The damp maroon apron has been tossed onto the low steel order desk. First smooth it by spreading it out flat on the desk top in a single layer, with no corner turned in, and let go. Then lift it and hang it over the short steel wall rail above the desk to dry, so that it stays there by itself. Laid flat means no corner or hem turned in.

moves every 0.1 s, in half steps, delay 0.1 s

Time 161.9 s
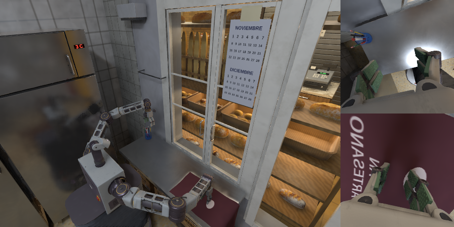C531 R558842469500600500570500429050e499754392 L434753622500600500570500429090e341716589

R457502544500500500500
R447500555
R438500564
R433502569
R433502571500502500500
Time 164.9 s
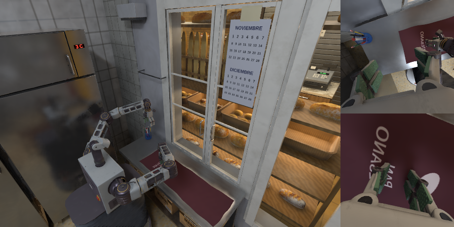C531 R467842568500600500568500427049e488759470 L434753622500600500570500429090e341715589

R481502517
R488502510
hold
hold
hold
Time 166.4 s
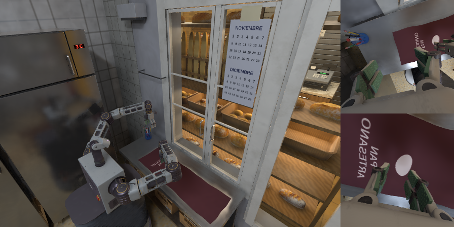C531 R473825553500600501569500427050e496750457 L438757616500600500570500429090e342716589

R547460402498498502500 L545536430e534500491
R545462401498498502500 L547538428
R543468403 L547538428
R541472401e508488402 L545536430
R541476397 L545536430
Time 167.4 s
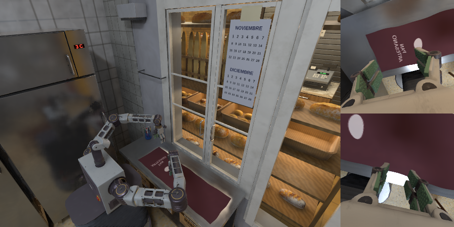C531 R497810501500600501570501429050e501746402 L462778581500600500570500429090e360718584

R539478401 L539554441e549518481
R539478399 L536558445e550518479
R540478397 L536560445
R539478399 L536562445
R538478409 L536562447
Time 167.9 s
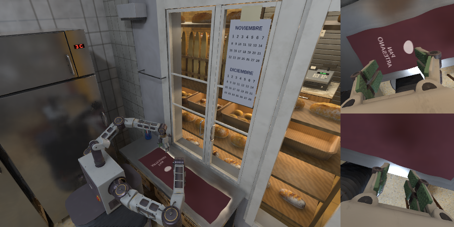C531 R509804472500600501570500428050e489752372 L474795564499600500570500429090e375725578

R532482422 L536562447
R520486444500498500500 L536562447e551530467
R511492465 L536562445
R504494484498500500500 L536560447
R501496496 L534556450
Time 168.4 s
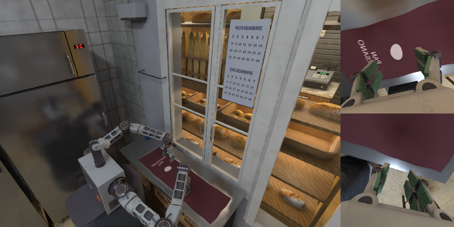C531 R514802459500600501570501429050e483755363 L483810551499600500570500429090e385731572

L526546459
L519536466
L513522478
L506512487
L503502496502500498500
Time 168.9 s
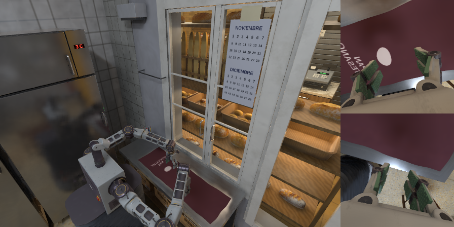C531 R514802459500600500570500429050e483755363 L490821543499600499570500429090e394739565

hold
hold
hold
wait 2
L495496503
hold
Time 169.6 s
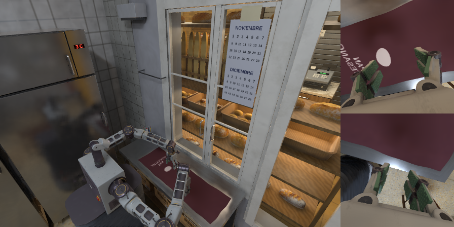C531 R514802459500600500570500429050e483755363 L490821542500600500570500429090e394739565

L495498503
hold
hold
L496498499
L496510497e507506493
L496528497e509514493
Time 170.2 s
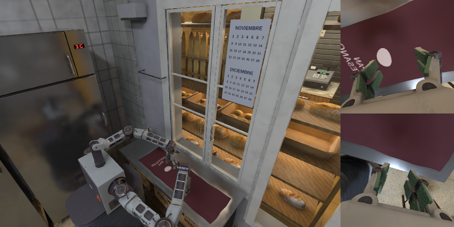C531 R514802459500600500570500429050e483755363 L490822543500600500570500429090e394739565

L497550495e511528494
L494562497498500500500e511536496
L494562497
L496548499
L498532498
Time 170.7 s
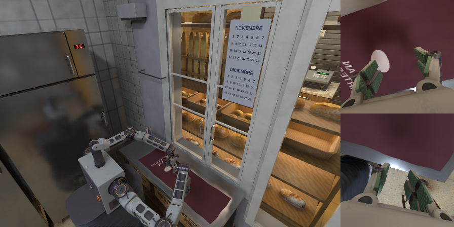C531 R514802459500600500570500429050e483755363 L489834542499600499570500429090e396745565

L498520500
L498508500
hold
hold
hold
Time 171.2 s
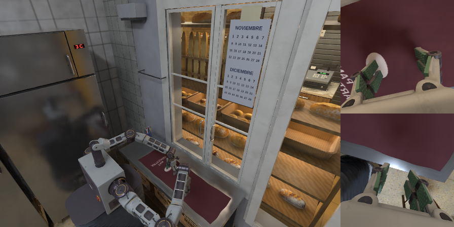C531 R514802459500600500570500429050e483755363 L489840542500600499570500429090e396748564

L498498500
L498502500
L498508500
L498510500
L498508500
L498508500
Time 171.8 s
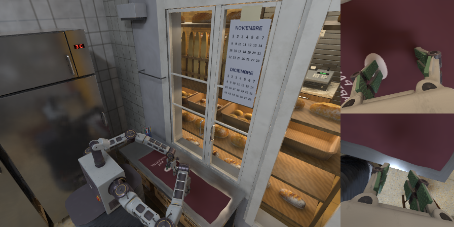C531 R514802459500600500570500429050e483755363 L489842542500600499570500429090e397750564

L496508499
L496508499
L498508502
L498496500
hold
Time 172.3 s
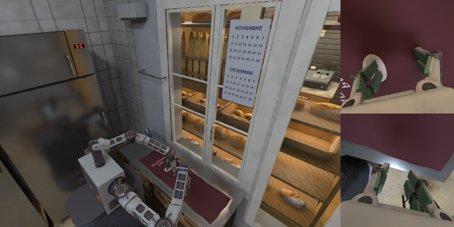C531 R514802459500600500570500429050e483755363 L489844542500600499570500429091e397751564

hold
hold
hold
hold
L496496499500500500490
L496494499500500500490
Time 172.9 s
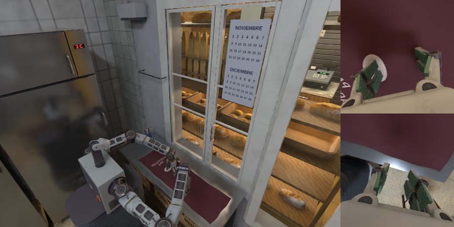C531 R514802459500600500570500429050e483755363 L489844542500600499570500429090e397751564

L498492502500500500490
L498494502500500500490
L498492500500500500490
L496496499500500500490
L498496500500500500490
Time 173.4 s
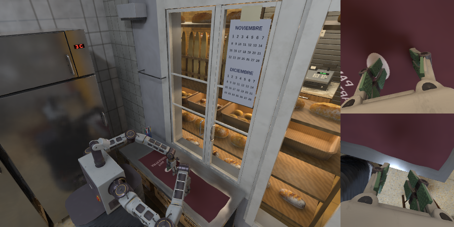C531 R514802459500600500570500429050e483755363 L489842542500600500570500429070e397750564

L498498500500500500490
L498500500500500500490
L498500500500500500490
L498502500500500500490
L496502499500500500490
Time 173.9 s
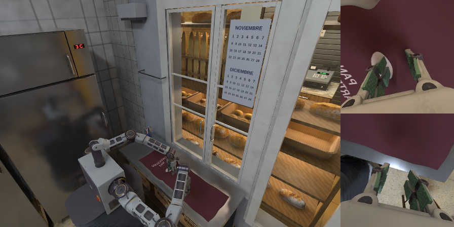C531 R514802459500600500570500429050e483755364 L489841542500600500570500429042e397750564

L496502501500500500490
L498504502500500500490
L498504500500500500490
L496504499500500500490
hold
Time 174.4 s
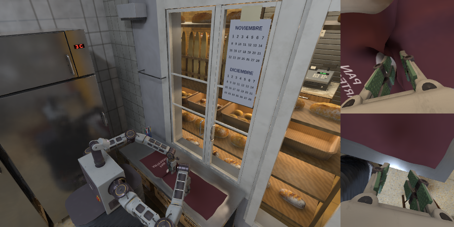C531 R514802459500600500570500429050e483755364 L489841542500600500570500429021e397750564

L496504499500500500491
L496504499500500500491
L498506502500500500495
hold
hold
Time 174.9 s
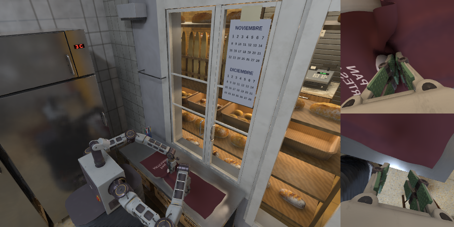C531 R514802459500600500570500429050e483755364 L489842542500600500570500429003e397750564

L496504499
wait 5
R498496500 L496502499
R498490500 L496498499
R498484500e502486502 L496490499e503492496
R498476500e502476502 L496480499e503482496
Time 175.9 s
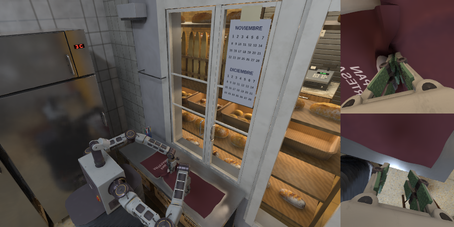C531 R514801459500600500570500429050e483755364 L489842542500600500570500429002e397750564

R498468500e502466502 L498468500e503472496
R496464499e504464503 L498464502e503470496
R498456502e503458505 L498456502e503464496
R498450500e503456505 L498448500e502460498
R498442500e503454505 L498442500e502456498
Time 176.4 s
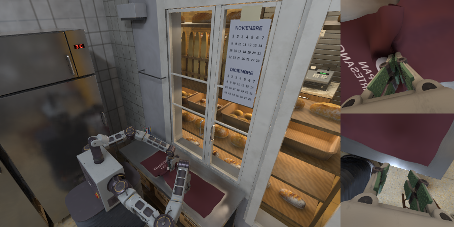C531 R514792459500600500570500429050e483747363 L489833542500600500570500429002e397742564

R496442499e503454505 L498442500e502456498
R496450499e503454505 L498450500e503460496
R498454500e503454505 L498454500e503460496
R498454500e503454505 L498454500e503460496
R498450500e503454505 L498450500e503458496
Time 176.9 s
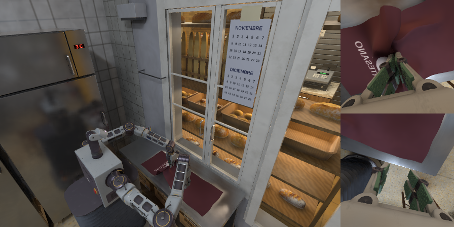C531 R514779459500600500570500429050e483735364 L489820542500600500570500429002e397730564

R496452499e503454505 L496452499e503460496
R496454499e503454505 L496454501e503462496
R498454500e503454505 L498454502e503462496
R498450500e503454505 L498450500e503460496
R498452500e503456505 L498452500e503460496
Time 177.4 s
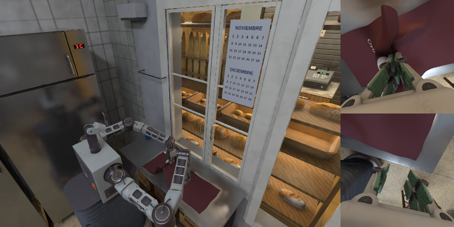C531 R514766459500600500570500429050e483721364 L489807542500600500570500429002e396715564

R496456499e503456505 L498454500e503462496
R496454499e503456505 L498454500e503462496
R498454502e503456505 L496454499e503462496
R498450502e503456505 L496450499e503460496
R498452500e503456505 L498452500e503462496
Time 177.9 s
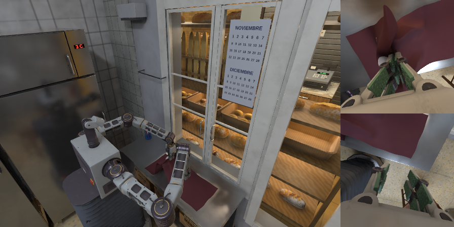C531 R514756459500600500570500429050e483712364 L489797542500600500570500429002e396706564

R496454499e504456503 L498454500e505462497
R496454499e503456505 L496454499e503462496
R496454499e503456505 L496454499e503462496
R498454500e503456505 L498454502e505464497
R498454500e503456505 L498454502e505462495
